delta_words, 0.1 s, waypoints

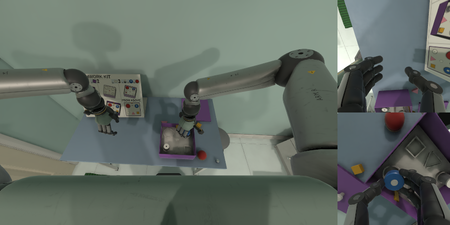R 104 626 290, 3 100 -3, -72 0 -70, 40, tips 0 -28 145, 23 21 146, 0 30 147, -23 18 146. L -299 567 291, 1 100 0, 21 0 98, 49, tips 0 34 145, 23 -33 146, 0 -33 147, -23 -33 147. Base. Head 0 56. Camera 1504, 0 83 56, 100 0 0

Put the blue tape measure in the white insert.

R right 1 down 14 away 1 ccw 1 close 15t500510498i500498499m500488497r500499500 L right 0 tipaway 0t500500500i500501500m500500500r500501500 B500500500 E502500
